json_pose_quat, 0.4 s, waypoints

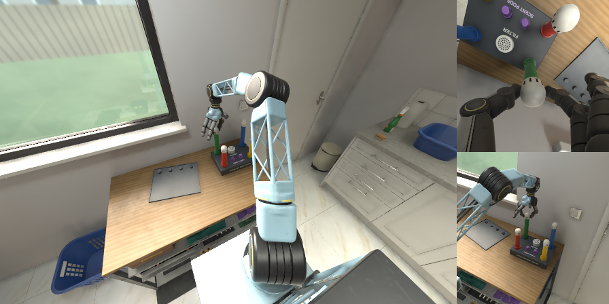R 855 -138 299, -2 6 -100, -43 90 6, 36, tips 0 -31 175, 30 98 175, 0 28 177, -30 94 177. Base. Camera 14 167 938, 65 -31 -69, -43 -90 0
{"arm": {"position": [0.855, -0.138, 0.299], "rotation": [0.003, 0.219, -0.975, -0.030], "gripper": 0.036, "thumb": [0.000, -0.031, 0.175], "index": [0.030, 0.098, 0.175], "middle": [0.000, 0.028, 0.177], "ring": [-0.030, 0.094, 0.177]}, "base": [0.000, 0.000, 0.000]}

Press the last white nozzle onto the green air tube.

{"arm": {"position": [0.855, -0.138, 0.293], "gripper": 0.022, "thumb": [0.000, 0.003, 0.160], "middle": [0.000, -0.022, 0.151]}}
